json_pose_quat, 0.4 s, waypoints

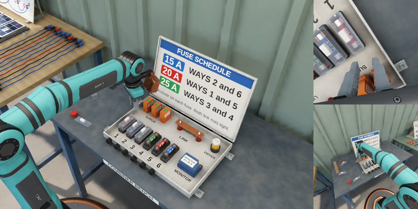R 535 -162 87, 0 0 -100, 66 75 0, 24. Camera -330 -598 1032, 67 26 -70, 35 -94 -1
{"arm": {"position": [0.535, -0.162, 0.087], "rotation": [0.002, -0.353, -0.936, 0.002], "gripper": 0.024}}

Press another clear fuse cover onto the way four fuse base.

{"arm": {"position": [0.657, -0.059, 0.087], "rotation": [0.001, -0.578, -0.816, 0.001]}}
